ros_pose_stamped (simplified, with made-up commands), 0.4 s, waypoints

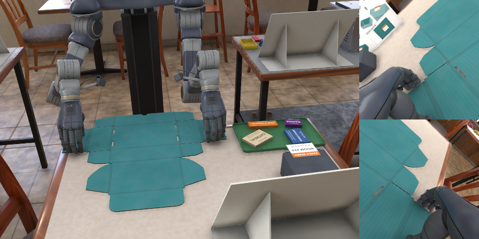R 544 -219 775, -12 0 -99, 99 0 -12, 69, tips 15 4 124, 21 88 126, 4 90 126, -12 90 122, -27 91 108. L 546 206 774, -12 0 -99, -99 0 12, 70, tips 15 -4 124, 21 -91 125, 4 -87 125, -12 -90 122, -27 -91 108. Base. Camera 1588 30 1428, -86 7 -50, 10 99 -4
right_pose: {position: {x: 0.5441, y: -0.2193, z: 0.7748}, orientation: {x: -0.707, y: -0.704, z: 0.044, w: 0.040}}
right_gripper: {position: 0.0692}
right_thumb: {thumb_x: 0.0150, thumb_y: 0.0044, thumb_z: 0.1243}
right_index: {index_x: 0.0210, index_y: 0.0875, index_z: 0.1258}
right_middle: {middle_x: 0.0040, middle_y: 0.0896, middle_z: 0.1256}
right_ring: {ring_x: -0.0124, ring_y: 0.0897, ring_z: 0.1217}
right_little: {little_x: -0.0272, little_y: 0.0912, little_z: 0.1085}
left_pose: {position: {x: 0.5462, y: 0.2059, z: 0.7740}, orientation: {x: 0.704, y: -0.708, z: -0.042, w: 0.040}}
left_gripper: {position: 0.0696}
left_thumb: {thumb_x: 0.0151, thumb_y: -0.0043, thumb_z: 0.1244}
left_index: {index_x: 0.0209, index_y: -0.0905, index_z: 0.1251}
left_middle: {middle_x: 0.0039, middle_y: -0.0874, middle_z: 0.1252}
left_ring: {ring_x: -0.0124, ring_y: -0.0900, ring_z: 0.1216}
left_little: {little_x: -0.0272, little_y: -0.0914, little_z: 0.1084}
base: {forward: 0.0000, left: 0.0000, turn_left: 0.000}

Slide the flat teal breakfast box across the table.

right_pose: {position: {x: 0.5371, y: -0.1885, z: 0.8048}, orientation: {x: -0.698, y: -0.714, z: -0.016, w: 0.045}}
right_gripper: {position: 0.0524}
right_thumb: {thumb_x: 0.0151, thumb_y: 0.0131, thumb_z: 0.1243}
right_index: {index_x: 0.0210, index_y: 0.0794, index_z: 0.1255}
right_middle: {middle_x: 0.0041, middle_y: 0.0792, middle_z: 0.1253}
right_ring: {ring_x: -0.0124, ring_y: 0.0797, ring_z: 0.1217}
right_little: {little_x: -0.0272, little_y: 0.0863, little_z: 0.1095}
left_pose: {position: {x: 0.5661, y: 0.2039, z: 0.8040}, orientation: {x: 0.706, y: -0.703, z: 0.010, w: 0.080}}
left_gripper: {position: 0.0960}
left_thumb: {thumb_x: 0.0151, thumb_y: 0.0127, thumb_z: 0.1234}
left_index: {index_x: 0.0209, index_y: -0.1050, index_z: 0.1243}
left_middle: {middle_x: 0.0039, middle_y: -0.1073, middle_z: 0.1250}
left_ring: {ring_x: -0.0125, ring_y: -0.1055, ring_z: 0.1219}
left_little: {little_x: -0.0284, little_y: -0.1041, little_z: 0.1022}
